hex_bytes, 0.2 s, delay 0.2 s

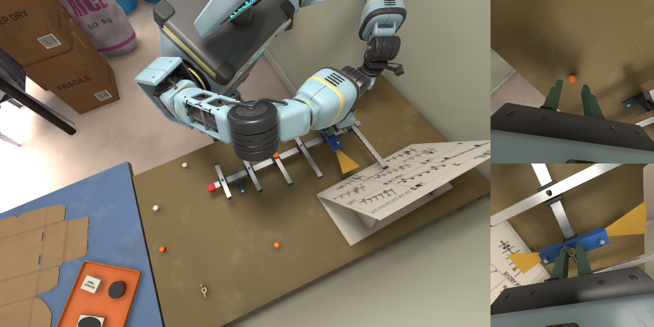R 227 655 414, 0 100 0, -26 0 97, 15. L 380 714 602, 0 100 0, -45 0 -89, 36. Base. Camera 779, -8 91 41, 100 9 0

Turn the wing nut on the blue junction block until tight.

7FD8038007FF7FDAD1FFF800800800800800800AC1800800800
